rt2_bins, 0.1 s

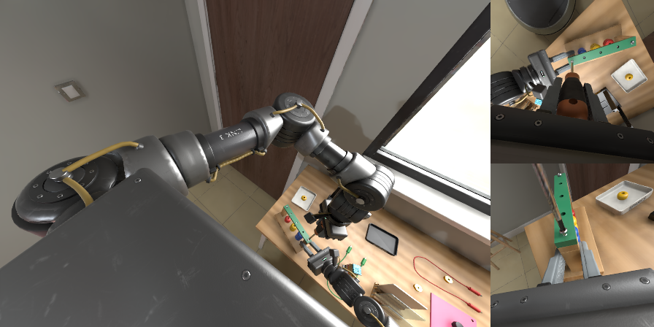R 413 -73 73, 43 77 -47, 87 -49 0, 24. L 415 -70 267, 0 0 -100, 87 49 -1, 33. Base. Camera 112 44 870, 50 36 -79, 59 -81 0

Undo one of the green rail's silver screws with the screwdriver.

0 128 128 128 128 128 128 214 128 128 128 128 129 84 255 128 128 128
